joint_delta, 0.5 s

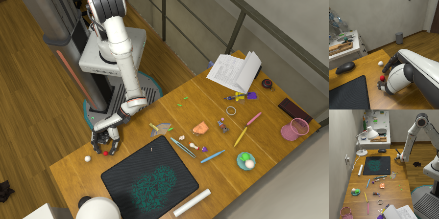R joints 58 32 136 101 -63 62, 126 -501 765, 5 -72 -69, -100 -7 0, 19, tips 21 38 176, 22 96 178, 9 61 105, -14 57 94, -30 55 84. Torso joints 456. Camera 437 -703 1759, -7 42 -91, 99 17 0

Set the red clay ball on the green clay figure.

R503506494497503498497t500503500i499499501m500501500r500500499l501500500
